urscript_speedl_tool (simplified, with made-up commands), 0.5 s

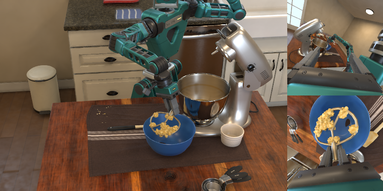R 114 947 1328, 30 93 -20, -61 35 72, 22. L 331 655 2012, -35 7 -93, -90 -31 31, 94. Camera 2027, -1 55 84, 100 1 0

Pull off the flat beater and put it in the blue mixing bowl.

right: speedl(in_tool([-0.007, 0.035, 0.132, -0.01, -0.03, 0.01]), a=5)
right: rq_move(255)
left: speedl(in_tool([0.000, 0.000, 0.000, 0.00, 0.00, 0.00]), a=5)
left: rq_move(0)
